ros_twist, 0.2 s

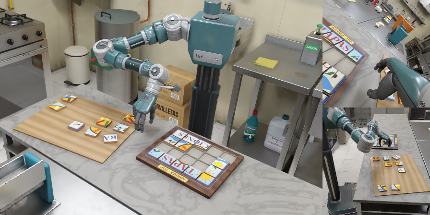R 446 -143 78, 1 0 -100, 97 -23 1, 62, tips 15 8 125, 24 85 126, 6 85 125, -10 40 66, -21 39 60. Base. Camera 1572 274 897, -82 -26 -52, -34 94 6

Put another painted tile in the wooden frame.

twist: {linear: {x: 0.045, y: -0.269, z: 0.008}, angular: {x: 0.00, y: 0.01, z: 0.11}}
gripper: {position: 0.062}
thumb: {thumb_x: 0.000, thumb_y: 0.000, thumb_z: 0.000}
index: {index_x: 0.000, index_y: 0.000, index_z: 0.000}
middle: {middle_x: 0.000, middle_y: 0.000, middle_z: 0.000}
ring: {ring_x: 0.000, ring_y: 0.000, ring_z: 0.000}
little: {little_x: 0.000, little_y: 0.000, little_z: 0.000}
cmd_vel: {linear: {x: 0.000, y: 0.000}, angular: {z: 0.00}}
